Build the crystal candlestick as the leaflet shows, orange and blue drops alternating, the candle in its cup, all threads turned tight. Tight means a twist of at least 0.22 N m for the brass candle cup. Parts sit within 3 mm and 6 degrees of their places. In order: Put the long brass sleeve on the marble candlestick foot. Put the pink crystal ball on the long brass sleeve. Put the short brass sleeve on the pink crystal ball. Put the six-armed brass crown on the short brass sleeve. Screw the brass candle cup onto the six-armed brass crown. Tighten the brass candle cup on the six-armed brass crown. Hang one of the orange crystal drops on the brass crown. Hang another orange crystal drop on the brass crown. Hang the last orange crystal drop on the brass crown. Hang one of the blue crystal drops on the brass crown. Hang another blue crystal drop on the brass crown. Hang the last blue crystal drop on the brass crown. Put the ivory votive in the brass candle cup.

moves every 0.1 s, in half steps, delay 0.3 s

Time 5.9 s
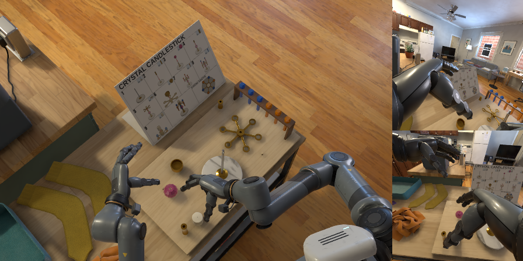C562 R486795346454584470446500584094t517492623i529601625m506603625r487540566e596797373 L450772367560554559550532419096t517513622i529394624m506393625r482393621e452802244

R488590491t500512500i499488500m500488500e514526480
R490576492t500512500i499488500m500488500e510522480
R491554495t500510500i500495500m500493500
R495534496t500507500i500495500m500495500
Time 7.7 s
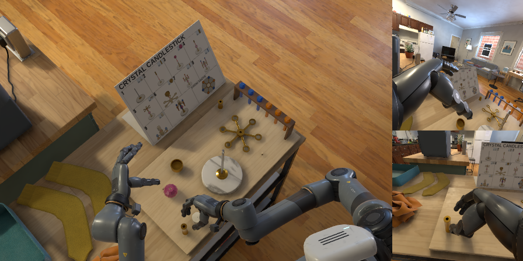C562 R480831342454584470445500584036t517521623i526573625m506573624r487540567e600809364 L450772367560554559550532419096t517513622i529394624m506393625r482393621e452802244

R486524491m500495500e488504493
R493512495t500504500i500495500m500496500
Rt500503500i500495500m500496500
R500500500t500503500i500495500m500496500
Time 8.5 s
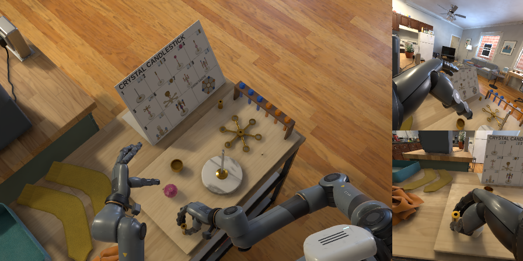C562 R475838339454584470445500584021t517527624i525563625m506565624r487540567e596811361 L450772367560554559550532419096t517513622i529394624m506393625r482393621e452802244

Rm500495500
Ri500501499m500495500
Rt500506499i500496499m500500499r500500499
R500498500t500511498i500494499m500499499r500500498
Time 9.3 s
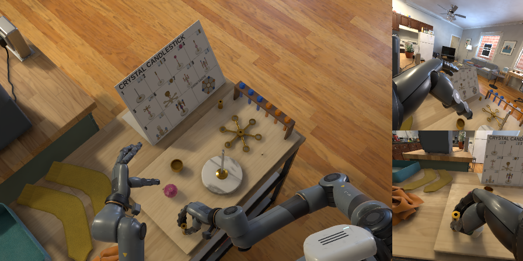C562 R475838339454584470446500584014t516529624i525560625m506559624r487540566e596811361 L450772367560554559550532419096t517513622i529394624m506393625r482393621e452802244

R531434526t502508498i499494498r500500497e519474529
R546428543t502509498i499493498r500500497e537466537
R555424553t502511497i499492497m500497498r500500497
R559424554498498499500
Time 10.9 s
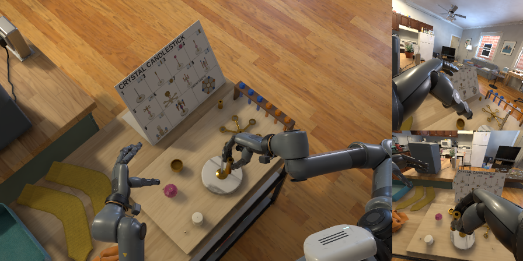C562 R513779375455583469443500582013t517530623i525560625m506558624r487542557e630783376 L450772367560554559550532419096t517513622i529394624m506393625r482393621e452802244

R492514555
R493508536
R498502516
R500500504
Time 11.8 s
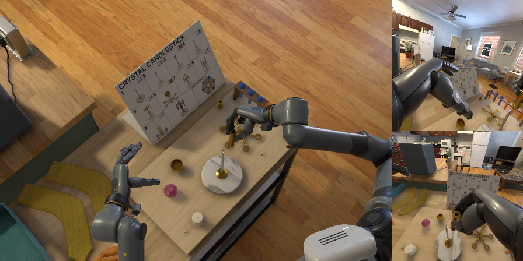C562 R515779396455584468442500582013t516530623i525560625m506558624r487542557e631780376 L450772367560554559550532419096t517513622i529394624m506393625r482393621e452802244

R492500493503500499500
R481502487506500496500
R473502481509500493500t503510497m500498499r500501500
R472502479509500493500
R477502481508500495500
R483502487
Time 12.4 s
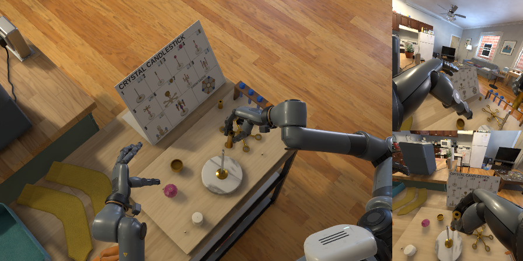C562 R512779394457585471442499582013t516530623i525560625m506558624r487542557e628780378 L450772367560554559550532419096t517513622i529394624m506393625r482393621e452802244

R492500493503500499500
hold
hold
R500502500
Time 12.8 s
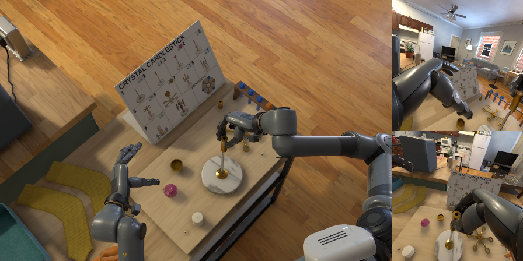C562 R508780391460588475442497581013t517530623i525560625m506558624r486543557e624779379 L450772367560554559550532419096t517513622i529394624m506393625r482393621e452802244

R500506500
R500510500
R502510501
R502510501
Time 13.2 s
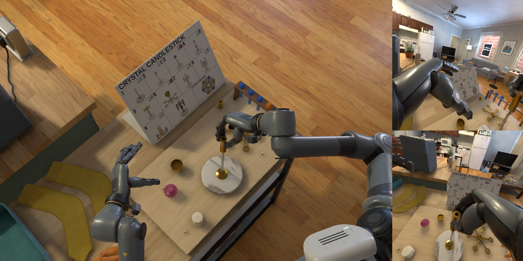C562 R508780391460588475442497581013t517530623i525560625m506558624r486543557e624779380 L450772367560554559550532419096t517513622i529394624m506393625r482393621e452802244

R500510500
R500506500
R500502500
hold
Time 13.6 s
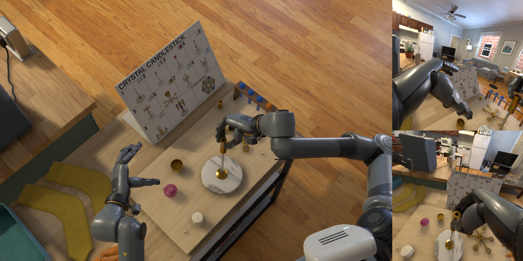C562 R508783391460588475442497581013t517530623i525560625m506558624r486543557e624780379 L450772367560554559550532419096t517513622i529394624m506393625r482393621e452802244

hold
R501518498
R501538498
R501560498
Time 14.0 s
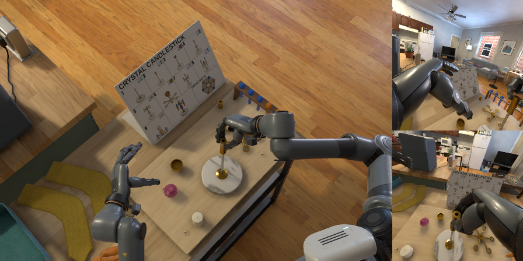C562 R508784391460588475442497581013t517530623i525560625m506558624r486543557e624781379 L450772367560554559550532419096t517513622i529394624m506393625r482393621e452802244

R500578500t500509498i499492497m500499500
R499588502
R499590502e516528480
R500582500
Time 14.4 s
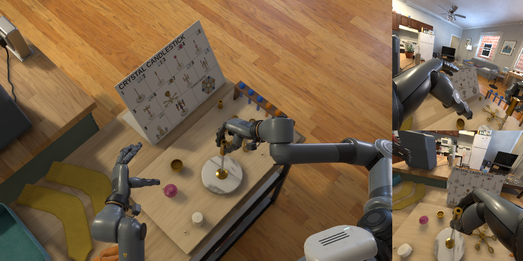C562 R508792391460588476442496581012t519530623i525559624m506559624r486543557e626784377 L450772367560554559550532420096t517513622i529394624m506393625r482393621e452802244

R503580499500500500500
R503578499
R500576500
R500566500
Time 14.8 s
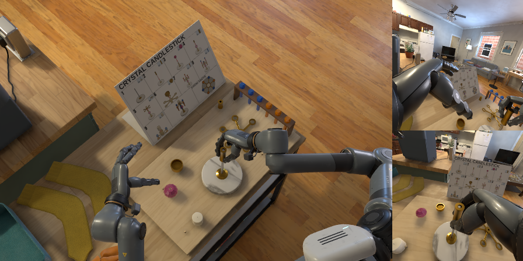C562 R507810391461589475442497581013t518530623i525558624m506560624r486543557e629790373 L450773367560554559550532419096t517513622i529394624m506393625r482393621e452803244

R503554499t499507498i500495498
R503538499t500502500i500498500m500499500
R501526498t500499500i500501500m500501500
R500512500t500499500i500501500m500501500
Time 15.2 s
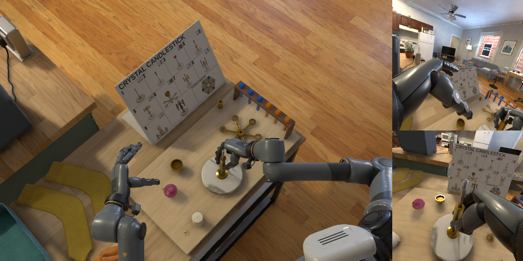C562 R508826391461589475442497581013t518530623i525558624m506560624r486543557e630798367 L450772367560554559550532419096t517513622i529394624m506393625r482393621e452802244

Rt500498500i500502500m500502500
Rt501498500i500502500m500502500
Rt500495500i501507500m500507500r500499501
Rt500497500r500499505
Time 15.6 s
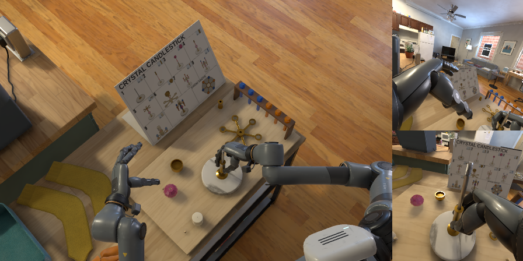C562 R508830390461589475442497581017t518528624i525561625m506562625r486543557e630799366 L450772367560554559550532419096t517513622i529394624m506393625r482393621e452802244

Rt499499500r500499505
R502498501t499500500i500503500r500499505 L498500499
R507486505t499495500i501507500m500506500r500499505 L494504493498494499500
R514468509t500489500i501512500m500512500r500499504 L486512486497486497500
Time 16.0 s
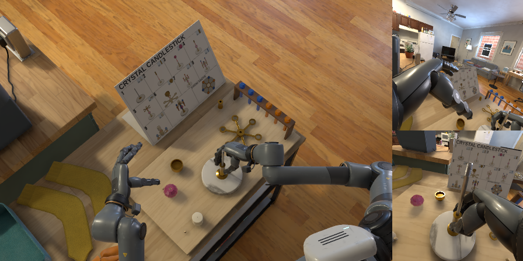C562 R508830390461588475442497581026t518524624i525567625m506568625r487542560e630799366 L450772367560554559550532419096t517513622i529394624m506393625r482393621e452802244

R519446511t500484500i502516500m500516500r500500503 L477520476495476496500
R521430512499502502500t500486500i501513500m500513500 L469524469491470495500
R509416505499508504500r500500501e506466519 L466528466492466493500
R493408497499514504500 L463530467492464493500
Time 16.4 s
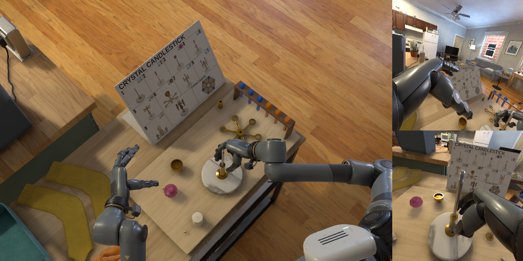C562 R510825392461588475442497581042t517518624i526576625m506577625r487540565e631798367 L447774365557554562556530423096t517513622i529394623m506393625r482393621e453803242

R479406488498518506500t500499500 L461532466490464492500
R468410482495520507500 L461532466489464494500
R452420474495522509500 L461530466489464494500
R435434467497522509500 L461532468490464492500
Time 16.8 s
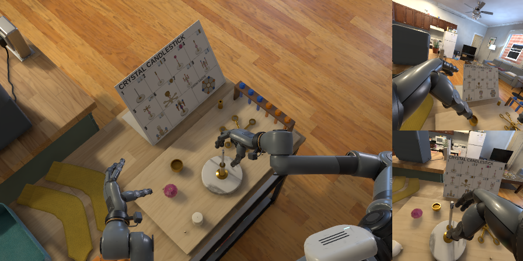C562 R510807392456587478448496585064t517506624i527587625m506587625r487540567e632791370 L439780358542556572576522438096t517513622i529394623m506393625r482393621e459807235

R421460460497522507500 L461532468490464492500
R414486457497522507500e397508508 L461532468489464494500
R414516457497524509500e406516495 L461532468489464494500
R423540461497524509500e419526483 L462530469492464493500
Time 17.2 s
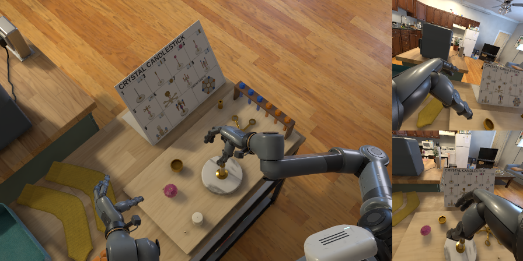C562 R499791387448583483463496593064t517506624i527587625m506587625r487540567e618791376 L430787351525559576591514460096t517513622i529394623m506393625r482393621e465811232

R444566468498524510500e446536473 L462530469492464493500
R462586477498522510500e470542465 L462530469489464494500
R473596486497522509500e486544463 L462530471489464494500
R481600489497520509500e492542463 L462528471489464494500
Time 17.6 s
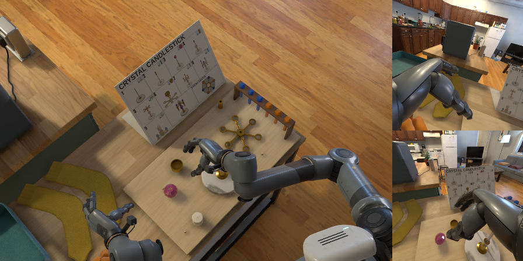C562 R479798378440579492482497598064t517506624i527587625m506587625r487540567e595797374 L419795343505564576599506489096t517513622i529394623m506393625r482393621e471816233

R485602490497520507500e495542462 L466526472491468495500
R485598490497518507500e491538462 L470522476493472495500
R486584491497516507500e489530466 L478516483495480496500
R489572494498514506500e490524471 L485510490497488497500
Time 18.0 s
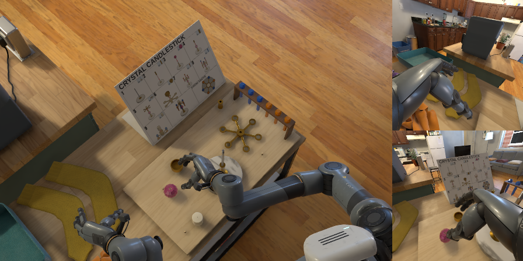C562 R475817376435576499496498600064t517506624i527587625m506587625r487540567e593804368 L412800337490569571599502512096t517513622i529394623m506393625r482393621e472817235

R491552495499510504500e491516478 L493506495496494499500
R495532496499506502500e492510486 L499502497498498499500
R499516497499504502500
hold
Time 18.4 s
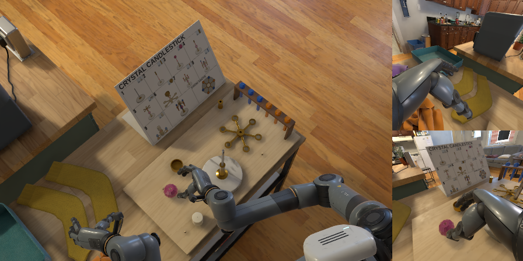C562 R472834374432573505508500600064t517506624i527587625m506587625r487540567e591810361 L407803334483572568597500524096t517513622i529394623m506393625r482393621e472817237

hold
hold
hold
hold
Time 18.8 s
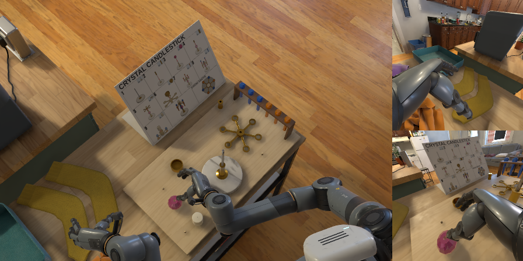C562 R471837374431572507510500599064t517506624i527587625m506587625r487540567e590812359 L407804334483572567597500525096t517513622i529394623m506393625r482393621e472817238

R501490492500494496500
R504482482502490490500
R507470470502482484500
R507466458501476479500 L500500500
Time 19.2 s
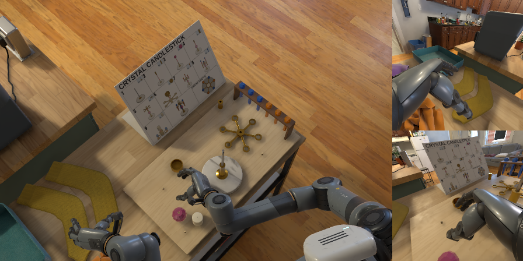C562 R471837374431572506510500600064t517506624i527587625m506587625r487540567e590812359 L407804334483572567597500524096t517513622i529394623m506393625r482393621e472817238

R507474452502474477500e490480520
R509490452503472475500
R508508456502474477500
R506518460501478481500
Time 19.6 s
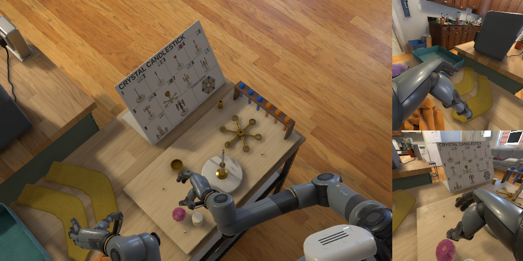C562 R473830365442582497493499600064t517506624i527587625m506587625r487540567e589809362 L407804334483572567597500524096t517513622i529394623m506393625r482393621e472817238

R506516468500484487500
R503512480501490492500
hold
R501502498
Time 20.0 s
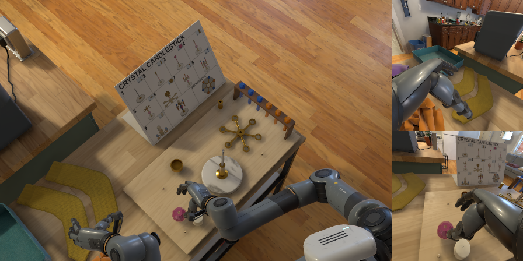C562 R475833356455589489476500597064t517506624i527587625m506587625r487540567e588807363 L407804334483572567597500524096t517513622i529394623m506393625r482393621e472818238

hold
hold
R502500501501500498500
hold
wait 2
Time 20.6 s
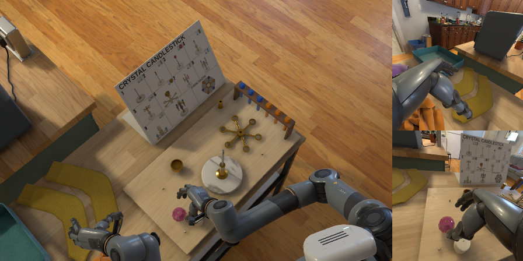C562 R475834355457589489475500597064t517506624i527587625m506587625r487540567e588807363 L407804334483572567597500524096t517513622i529394623m506393625r482393621e472818238

R493516497
R485534494
R481544493e489504489
R481544493t500502500i500497500m500497500e488504491
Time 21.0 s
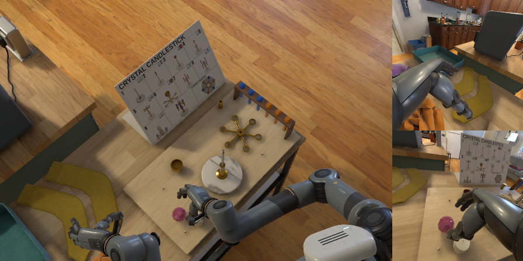C562 R475835355458590489475500597064t517506624i527587625m506587625r487540567e587807363 L407804334483572567597500524096t517513622i529394623m506393625r482393621e472818238

R484538496t500504500i500495500m500495500e490504492
R486530497m500495500
R493516497t500504500i500495500m500495500
Rt500499500i500495500m500495500
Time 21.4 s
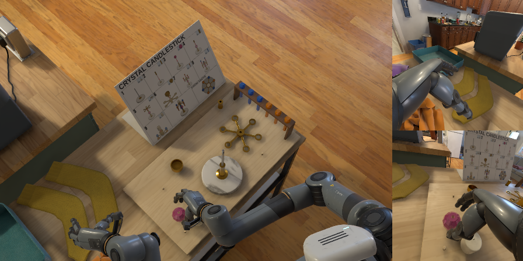C562 R471844354458590489474500597061t517507624i527585625m506585625r487540567e585808361 L407804334483572567597500525096t517513622i529394623m506393625r482393621e472817238

Ri500495500m500495500
Ri500495500m500495500
Ri500495500m500495500
Ri500495500m500495500
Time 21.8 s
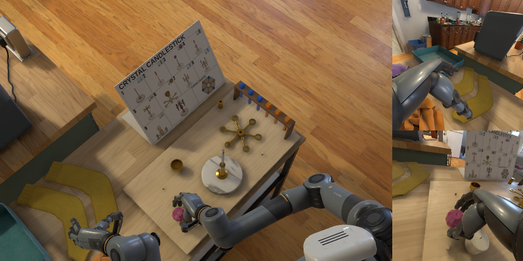C562 R470847353458590489475500597053t517509624i526579625m506579625r487540567e584809360 L407804334483572567597500524096t517513622i529394623m506393625r482393621e472817238

Ri500495500m500494500
Ri500499500m500494500
Ri500501500m500494500
Rt500504500i500498500m500499500
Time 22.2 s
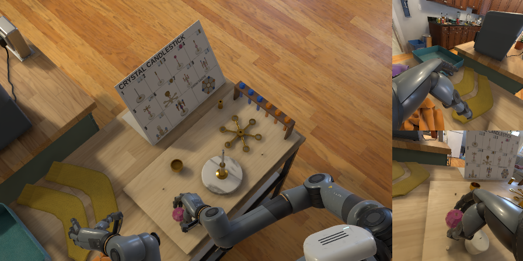C562 R470847353458590489475500597048t517508624i526574625m506573625r487540567e584809360 L407804334483572567597500524096t517513622i529394623m506393625r482393621e472817238

R500496500t500509499i500496499m500498498r500500498
R500484500t501513499i499494499m500497498r500500497
R500468500m500495498
R503452503t501512499i499492499m500493498r500500497
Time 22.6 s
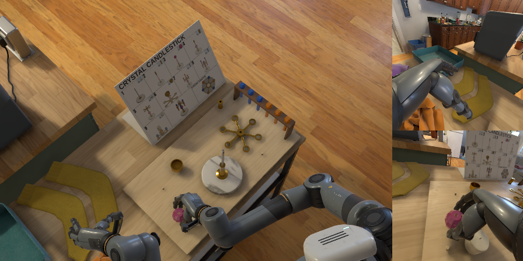C562 R470847353458590489475500597046t517508624i526572625m506570625r487540567e584809360 L407804334483572567597500524096t517513622i529394623m506393625r482393621e472817238

R510442508500498500500r500500497
R522434521500496500500e519480529
R534428534500494500500r500500497e531476537
R542422541498492499500e539474538
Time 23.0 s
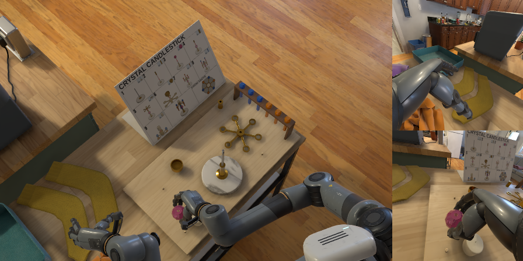C562 R470839354458590489474500597044t516510623i526571625m506570624r487540563e584808361 L407804334483572567597500524096t517513622i529394623m506393625r482393621e472817238

R546420543498490499500e542472535
R546418543500490500500i500494499r500501498e543470533
R545418545500490500500e542468531
R543418544500492500500e541468528
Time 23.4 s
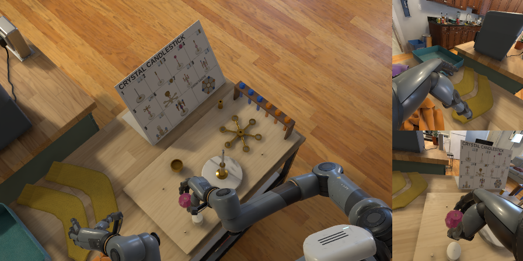C562 R479822362458590486469500595044t516509623i526571625m506569624r487540559e592802369 L407804334483572567597500524096t517513622i529394623m506393625r482393621e472818238

R545418545500492500500r500501498e540466525
R546418543501492498500e538466523
R546418543501490498500e537464522
R545418545500490500500e535464520
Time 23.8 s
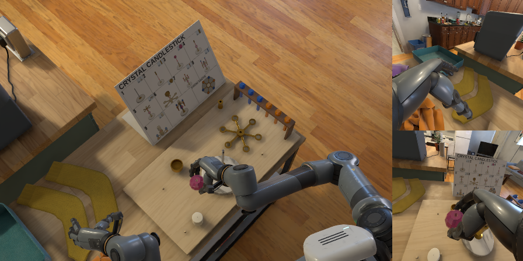C562 R488806370459590483463500593044t516509623i526571625m506569624r487542558e599797374 L407804334483572567597500524096t517513622i529394623m506393625r482393621e472817238

R545420545500492500500e534466517
R545420545500492500500e531464514
R548426548500490500500
R555462553500490500500
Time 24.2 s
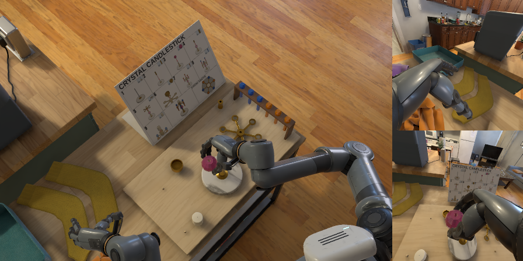C562 R499787380460590481456500590044t516509623i526571625m506569624r486542556e609788379 L407804334483572567597500524096t517513622i529394623m506393625r482393621e472818238

R558502556500490500500
R550530550500490500500
R537542537
R523538524501496498500
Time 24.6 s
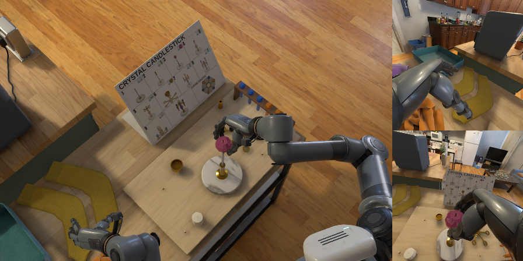C562 R509778390462590478450500587044t516509623i526571625m506569624r486542556e616784380 L407804334483572567597500524096t517513622i529394623m506393625r482393621e472817238

R514524514
R508512507
hold
hold
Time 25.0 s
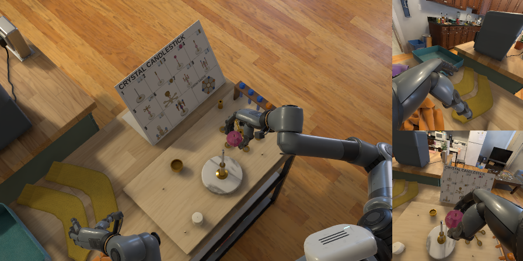C562 R516786397463590476446500584044t516509623i526571625m506569624r486542556e626787375 L407804334483572567597500524096t517513622i529394623m506393625r482393621e472817238

hold
hold
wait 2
R488500491497500503500t502513500m500495499r500501500
R476504485496500505500
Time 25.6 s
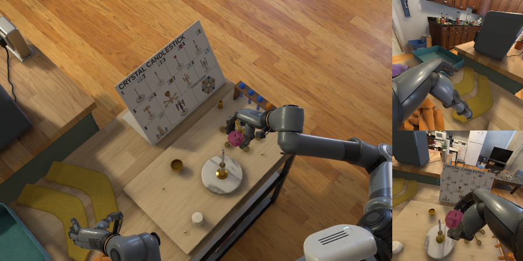C562 R517787398463590477446500584044t516509623i526571625m506569624r486542556e628787375 L407804334483572567597500524096t517513622i529394623m506393625r482393621e472817238

R465506479496500505500
R463506478496500505500
R469506480496500505500
R480504486499500504500
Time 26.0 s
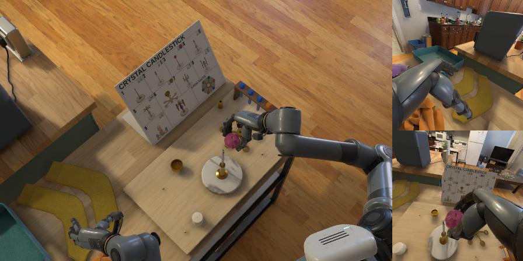C562 R514787396461589475446500584044t517510624i526571625m506569625r486543556e626788375 L407804334483572567597500525096t517513622i529394623m506393625r482393621e472817238

R490502492
hold
hold
R500498500
